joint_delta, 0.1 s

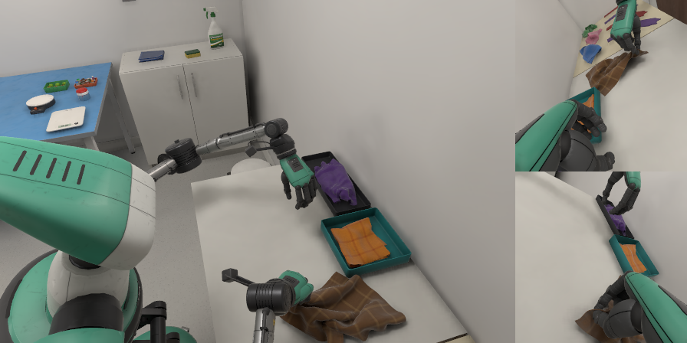R joints 108 58 -80 126 78 -63 24, 504 -81 60, 0 -1 -100, 70 72 0, 0, tips 16 44 123, 18 54 124, 7 45 63, -10 43 56, -22 41 51. L joints 99 49 -56 84 102 -84 -37, 616 193 119, 0 0 -100, -33 94 0, 32, tips 15 -23 124, 21 -70 125, 4 -70 125, -13 -71 122, -28 -73 110. Torso joints 87. Base. Camera 374 -477 802, 16 76 -63, 97 -24 -5

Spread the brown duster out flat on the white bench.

R491522509522542509437500t503521490i503477488m500500500r500500500l500500500 L500500500500500500500499t500500500l500500500 B500500500
